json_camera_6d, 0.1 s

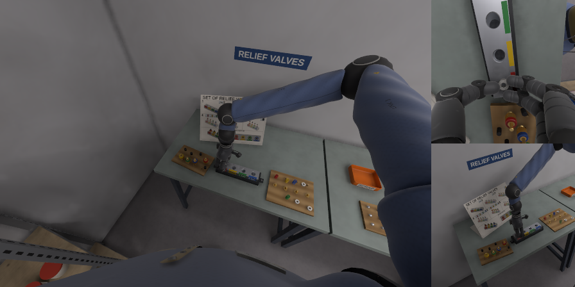R 50 119 911, 0 63 78, -54 66 -53, 8, tips 0 -18 159, 15 15 160, -15 11 160. Base. Camera 828, 0 -64 -77
{"arm": {"position": [0.050, 0.119, 0.911], "rotation": [0.842, 0.416, -0.342, -0.539, 0.655, -0.530], "gripper": 0.008, "thumb": [0.000, -0.018, 0.159], "index": [0.015, 0.015, 0.160], "middle": [-0.015, 0.011, 0.160]}, "base": [0.000, 0.000, 0.000]}

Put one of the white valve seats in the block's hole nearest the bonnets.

{"arm": {"position": [0.050, 0.120, 0.912], "rotation": [0.842, 0.414, -0.345, -0.539, 0.650, -0.536], "gripper": 0.004, "thumb": [0.000, -0.016, 0.158], "index": [0.015, 0.013, 0.160], "middle": [-0.015, 0.011, 0.160]}, "base": [0.000, 0.000, 0.000]}
